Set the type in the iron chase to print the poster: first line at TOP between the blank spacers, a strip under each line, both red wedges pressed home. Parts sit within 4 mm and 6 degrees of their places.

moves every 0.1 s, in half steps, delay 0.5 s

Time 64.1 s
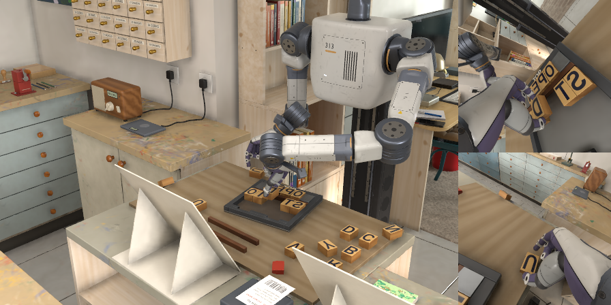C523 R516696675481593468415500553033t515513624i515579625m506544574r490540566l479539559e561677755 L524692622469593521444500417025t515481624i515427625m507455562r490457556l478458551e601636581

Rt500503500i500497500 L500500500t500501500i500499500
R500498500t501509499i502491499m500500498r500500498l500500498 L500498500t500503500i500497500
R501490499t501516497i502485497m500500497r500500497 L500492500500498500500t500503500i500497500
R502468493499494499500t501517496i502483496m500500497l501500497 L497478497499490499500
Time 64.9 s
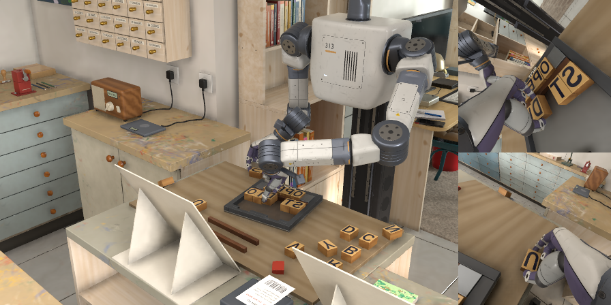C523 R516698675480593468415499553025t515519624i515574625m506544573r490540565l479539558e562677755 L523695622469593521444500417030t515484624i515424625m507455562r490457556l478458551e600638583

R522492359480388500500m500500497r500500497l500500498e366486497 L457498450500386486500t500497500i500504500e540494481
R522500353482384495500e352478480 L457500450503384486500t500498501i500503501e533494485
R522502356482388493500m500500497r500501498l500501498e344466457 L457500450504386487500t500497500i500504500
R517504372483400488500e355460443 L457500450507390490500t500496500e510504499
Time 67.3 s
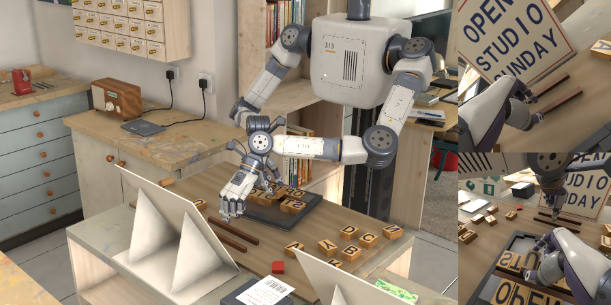C523 R528689618549580466443500418025t515519624i515573625m506545562r490542556l478542551e508667736 L494692582501600500570499572011t515472625i516435625m506456575r490460566l479461560e594644591

R499504501504500507500 L499506501
R503504497510500516500 L499514501
R507508493518500527500 L500530500499500501500
R511512492524500533500 L499542499
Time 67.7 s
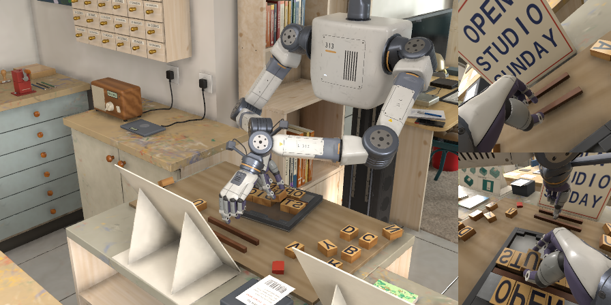C523 R528691618547582467443500418025t515519624i515573625m506545562r490542556l478542551e509668736 L494692582501600500570499572011t515472625i516435625m506456575r490460566l479461560e594644591

R507514493518500524500 L499538499
R504514496510500513500 L500524500t500494500i500503501
R503510500 L500512500
R501504501t501513497i501486497r500501500 L500506500t500494500i500504500
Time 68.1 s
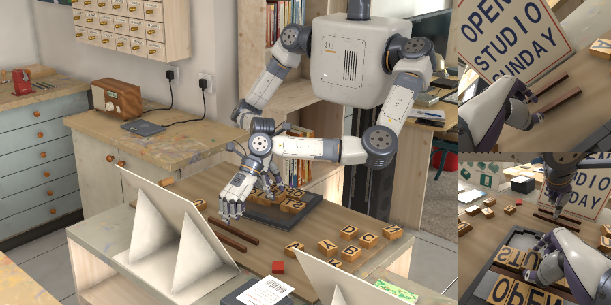C523 R529693618539588473443499418025t516519624i515573625m506545562r490542556l478542551e510668732 L494694582500600500570500572011t515472625i516435625m506456575r490460566l479461560e594645592

R500502500t500505499i500495499 L500502500t500495500i501507500
Rt500499500i500501500r500499500 Lt500495500
R500498500t500497500i501503500r500499500 Lt500497500i500504500
R499492501t500496500i501503500 L500498500t500493497i500507497m500500499r500500499l500500499
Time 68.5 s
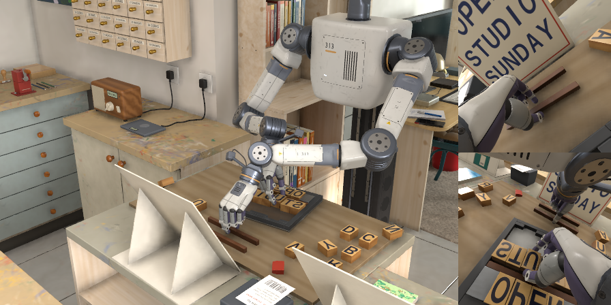C523 R529696617528594481443500418025t516519624i515573625m506545562r490542556l478542551e511669726 L494700582500600500570500572006t515468625i516437626m506456575r490460566l479461560e594647593

R490480507500502500500t500496500 L500492500t501487495i502513495m500500497r500500497l500500497
R474472514t500496500i500502500m500500502r500500501l500499501 L501480501t502482493i503518493l501500497
R437478530501506504500m500499506r500498503l501497503 L503456503i503517493m500500497r500500497
R402490548503510506500m500498507r500499506l500498505e453466554 L508440509m500500497r500500497l501499497
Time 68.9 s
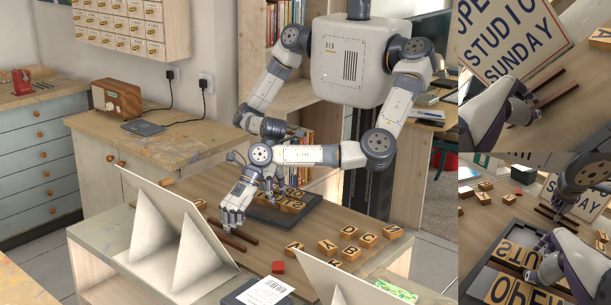C523 R529696617528594481443500418027t516518624i515576625m506545562r490542556l478542551e511669726 L494700582500600500570500572001t515464625i516440627m506456575r490460566l479461560e594647593

R373496565506512506500i500501500m500499507 L529446533499494499500i503517493m500500497
R362498570506512506500t499500500m500500506r500500503l500500502 L556464560497490497500m500500497r500500497l500500498e528510489
R359498570506512506500r500500502l501500502 L584484589496484493500m500500497r500500497l500500498e538524499
R359500570506514506500r500500502 L599496602496482493500e537534509
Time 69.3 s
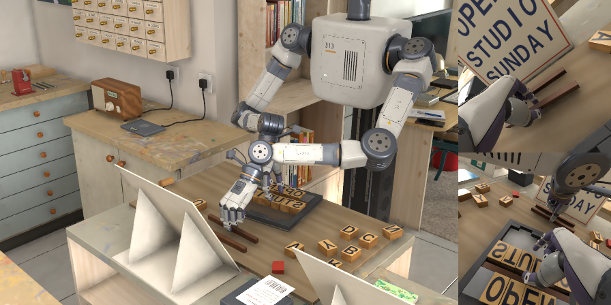C523 R524691620527594481442500419033t516514624i515579625m506544565r490541558l478540552e508667729 L494696582500600500570500572000t515463624i516442626m506456572r490460563l479461557e595646592

R359500570507514507500m500500501r500500502 L593508596496482493500m500500497r500499497l500499498e531538517
R360500569507514507500r500500502l500500502 L575514577497484494500e522532520
R358498569507514507500r500500502 L545512549499490496500m500500497l500499498
R358500569506514506500 L521508524m500500497r499499499
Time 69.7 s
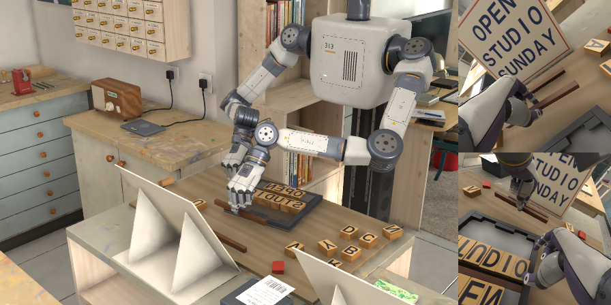C523 R497691634521596482435500424033t515513624i515579625m506543573r490540563l478539556e498657744 L504688592502600498565501576000t515463624i516442625m507456568r490460560l479460554e600648590

R362500567506512506500l500500501
R368500565507512507500 L501502501
R390500554506510506500 Lm500499499r500499499l500499500
R423502539504508504500
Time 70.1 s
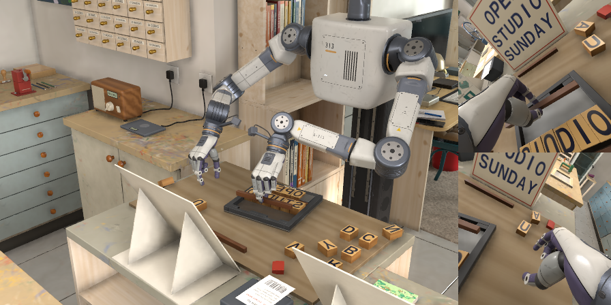C523 R468691648515598485428500431033t515513624i515579625m506543574r490540565l479539559e492646755 L519689608505600496557501582000t515463624i516442625m507456565r491459557l479459552e605654593

R459502521
R486500508
R499500501
hold
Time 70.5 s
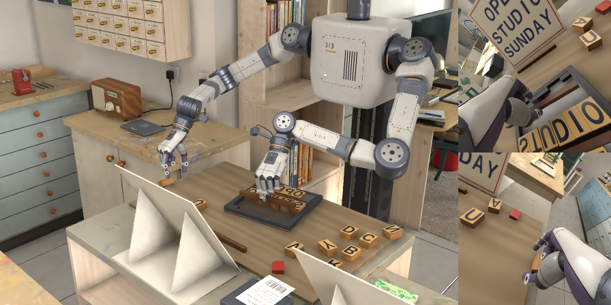C523 R442691661511599488423500437033t515513624i515579625m506543574r490540566l478539560e488639759 L520690609505600496557500582000t515463624i516442625m507456563r490458556l478459551e605654594

hold
L500506500497498500500
L501512501494498503500
L501518501493498504500
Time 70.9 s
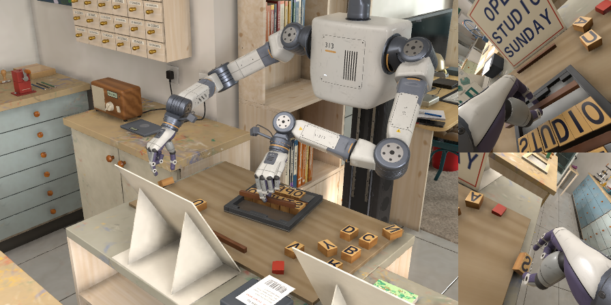C523 R437691664509599488421500438033t515513624i515579625m506543574r490540566l478539560e488638759 L520690609505600496557500582000t515463624i516442625m507455562r490458556l478458551e605654594

L501522501493498504500
L501522501
L499518501
L496512501500500503500
L496510504501500504500
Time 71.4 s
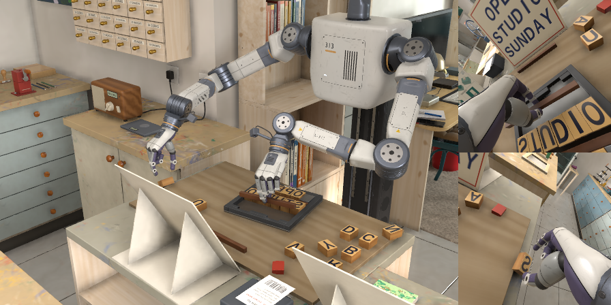C523 R437691664509599488421500438033t515513624i515579625m506543574r490540566l478539560e488638759 L520691609504600493556503583000t515463624i516442625m507455562r490458556l478458551e606655594

L499512501504500507500
L501516499507500510500
L503514497
L504508499503500503500t501487496i502513496
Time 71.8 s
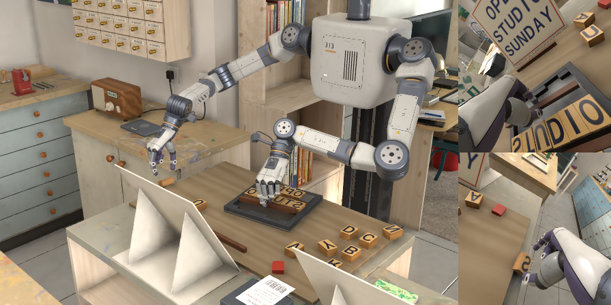C523 R437691664509599488421500438033t515513624i515579625m506543574r490540566l478539560e488638759 L520695609503600491555506583000t515463624i516442625m507455562r490458556l478458551e606657596

L500504500501500501500t501495499i501504499
Lt500501500i500499500
Lt500503500i500497500
L501500499503500497500t500505500i499496500
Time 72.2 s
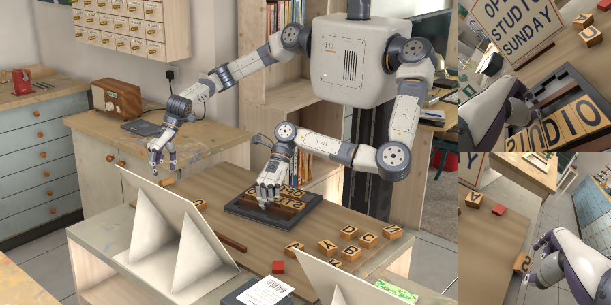C523 R437691664509599488421500438033t515513624i515579625m506543574r490540566l478539560e488638759 L519698609498600494555506583000t515463624i516442625m507455562r490458556l478458551e610658596

L500498497517500489500t500507499i499494499m500501505r500500503l501502503
L497494494534502478500t500507500m500501504r500501503l500501503
L494490491549502467500t500509500i500492500m500501507r500502507l501502505e466476488
L493488490559502460500l500501503
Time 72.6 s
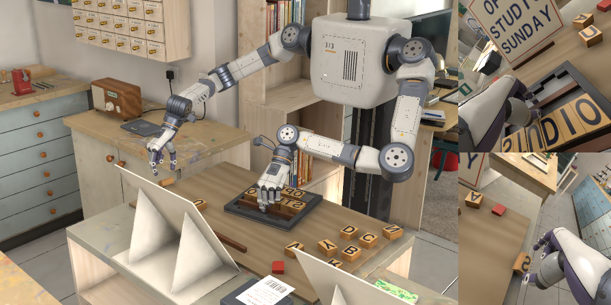C523 R437691664509599488421500438033t515513624i515579625m506543574r490540566l478539560e488638759 L520699609497600495555506583002t515465625i516440626m507455562r490458556l478458551e610658596

L493490493553502465500i500496500m499499504r500500504l500500503
L496494499537502478500m499500502r500500502l500500502
L503498503519500488500m500500502r500500502e486488497
L507498510m500500502l500500501
